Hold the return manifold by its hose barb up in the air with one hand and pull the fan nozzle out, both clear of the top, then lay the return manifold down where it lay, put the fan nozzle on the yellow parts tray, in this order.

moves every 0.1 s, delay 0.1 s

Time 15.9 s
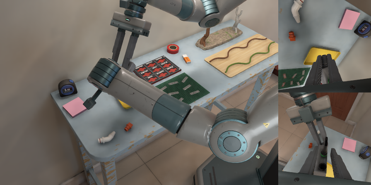C544 R482641426472583451418506557036e570622493 L478663418498581558412471538016e555617339

R497513492
R498508494
hold
hold
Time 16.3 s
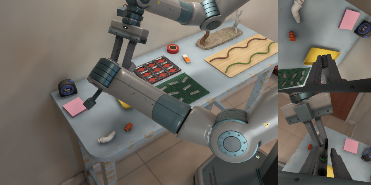C544 R480646423472583451418506557036e571623490 L478663417498581558412471538016e555617339

hold
R501499500500500500464
hold
hold
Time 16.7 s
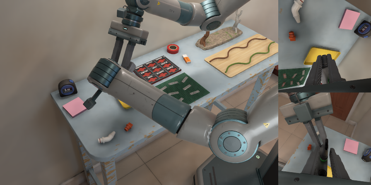C544 R480647423472583451418506557017e571623490 L478663417498581558412471538016e555617339

hold
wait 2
R501497498497490495500
R501494496494480490500
R501493496491473487500 L501498500
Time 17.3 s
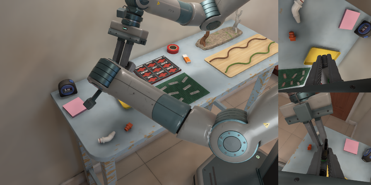C544 R480647423477583449415509553016e567620490 L478662417497581558412471537016e555617339

R501493496489471486500e458463488
R502494496488472487500
R502493496489473488500
R502493497494486495500
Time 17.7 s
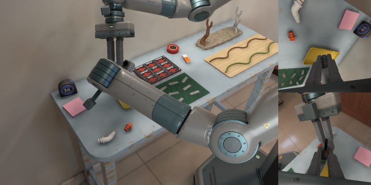C544 R480646423507578438407527524016e557611488 L478662417497581559412470537016e555617339

R500494497501503503500
R499495498507518510500
R498495499510526513500
R497494499510529515500e535533509
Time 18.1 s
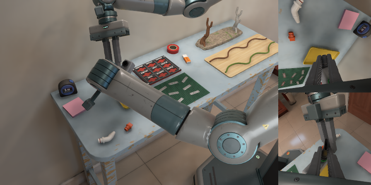C544 R480645422511577437406529519016e554608487 L477662417498581559412470537016e555617339

R496494498510530515500
R496494497507522511500
R498495497500503502500
R500494497493486494500
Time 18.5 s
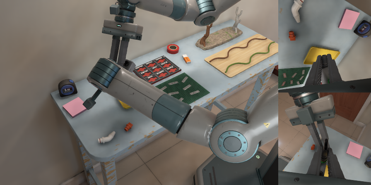C544 R479643421478584450415509552016e565618490 L478662417498581558412471538016e555617339

R501495498490477489500
R501493498491479490500
R500491497493485493500
R501490496496491496500
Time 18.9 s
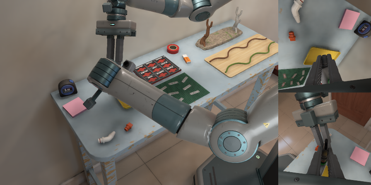C544 R479642421500579439407523529016e556610488 L478663418498581558412471538016e555617339

hold
hold
R501499500
hold
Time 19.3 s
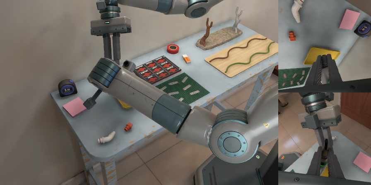C544 R479640420506577437406526523016e554608488 L478662417498581558412471538016e555617339

hold
hold
R505492505 L492501496498502503500
R508486511501499501500 L482503492496504506500
R512488520504493503500e499496511 L468507487492508511500
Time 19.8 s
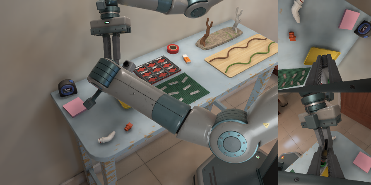C544 R479639421506578437406526524016e555608489 L477663417497582557413470539016e553615339

R514499524509486506500 L458511483488511514500
R513516527515479509500 L453519481485514517500
R511530526519474512500 L454525481484514518500
R510538525521471513500 L464534483485514518500
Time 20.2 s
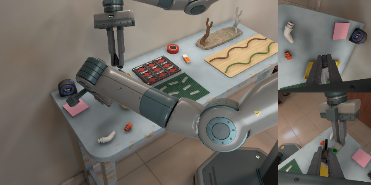C544 R483639428508583445403518513016e555607493 L464667412492587549423464552016e547609342

R510542525522470514500 L474539487486513517500
R509541525522470514500 L485539491488511515500
R508541525522470514500e502501504 L490533494491509512500e501501520
R506541526522470514500e504503504 L496525496494505508500
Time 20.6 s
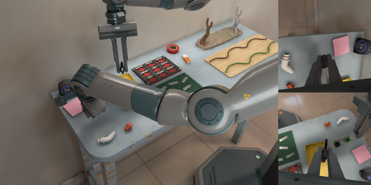C544 R486655437508596474403501477016e554605497 L453681407480592534442461571016e543605349

R506541525522470513500e506505505 L499518499
R505540525522470514500e507505507 L501514499
R504538523521471513500 L502512499
R504532519518475512500 L502507500
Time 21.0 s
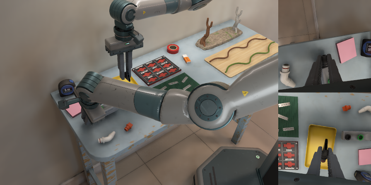C544 R487670446496600501417497444016e557607500 L452688407477592532446461574016e544605352

R503524515514481509500
R503514509508489506500
hold
hold
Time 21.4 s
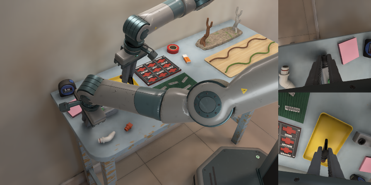C544 R488677451484598514431499428016e559608502 L452690407477592532446461574016e544605353

hold
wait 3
L503497500
hold
hold
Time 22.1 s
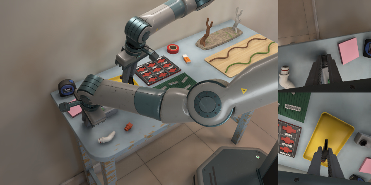C544 R488678451484598514432499427016e559608502 L452690407476592532446461574016e544605353

L502499499
R501499500500499500500
hold
R501503499 L502498500500500500510
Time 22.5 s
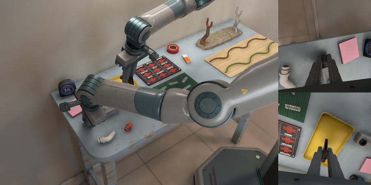C544 R488678451484598514432499427016e559608502 L452690407477592532446461574016e544605353

R500510498
R500518498501500500500
R499523498
R500522498 L502493497
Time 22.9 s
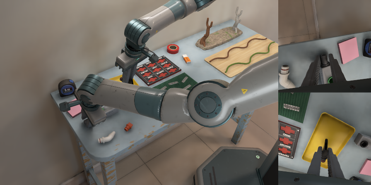C544 R488682451484598515432500426016e559609500 L452690407477592531446461574026e544605353

R500518498 L503484493
R501513499 L504472488500500500540
R501510499 L504462487500501500540
R501508499 L502453488500500500526
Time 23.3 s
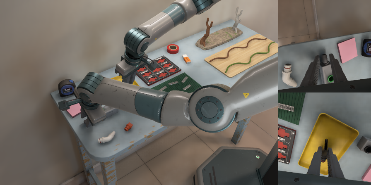C544 R487689450484598515432500426016e560611498 L453684404476592531446461574059e545606346

L498446491
L497447494e491487488
R501500500 L497456496e491488494
L499471498e493491499
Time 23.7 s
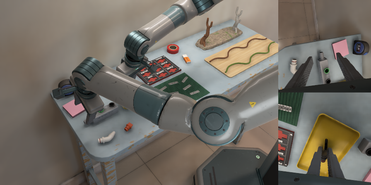C544 R487690450484597515432500426016e560611498 L452667401476592531446461574070e543603339

L499484499
hold
hold
hold
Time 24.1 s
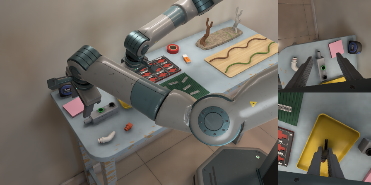C544 R487690450484597515432500426016e560611498 L451662401476592531446461574070e542602339

hold
hold
hold
L501500501
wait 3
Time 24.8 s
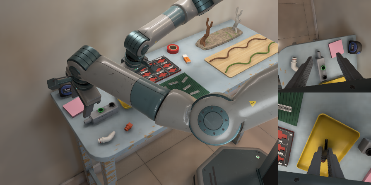C544 R487690450484597515432500426016e560611498 L451662401477592531446461574070e542602339

R501500500500500500540
R501500500500500500540
R501499500500500500540
L501498499
hold
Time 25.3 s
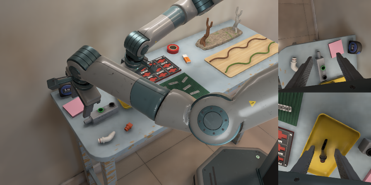C544 R487691450484598515432500426068e560611498 L451662401477592531446461574070e542602339

hold
R501497500
R501488500e499499499
R502477500500500500503
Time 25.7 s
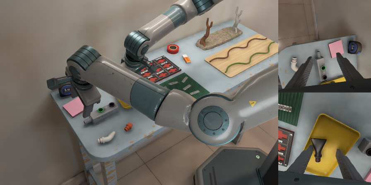C544 R487690450484598515432500426068e560611498 L451662401477592531446461574070e542602339

R506465501499499501503
R511457503498499503500
R518451505496498506500
R523448506495498507500e514495537
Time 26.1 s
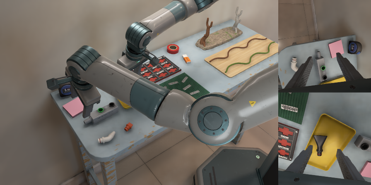C544 R489680450482597514433498426071e560609502 L451662401477592531446461574070e542602339

R522455506495498507500e515496532
R518465505496499505500e511497523
R511480503
R505490501499500501500
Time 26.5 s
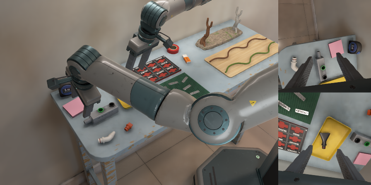C544 R496664453473596507435488425071e566607515 L451662401477592531446461574070e542602339

hold
hold
hold
hold
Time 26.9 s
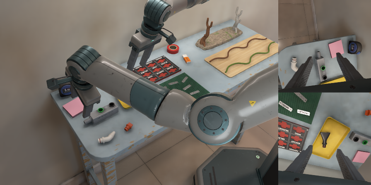C544 R497663453473596507435487425071e566607516 L451662401477592531446461574070e542602339

hold
hold
hold
hold
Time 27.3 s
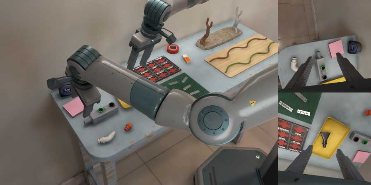C544 R497663453473596507435487425071e566607516 L451662401477592531446461574070e542602339

hold
hold
hold
hold
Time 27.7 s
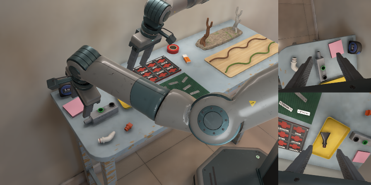C544 R497663453473596507435487425071e566607516 L451662401477592531446461574070e542602339

done
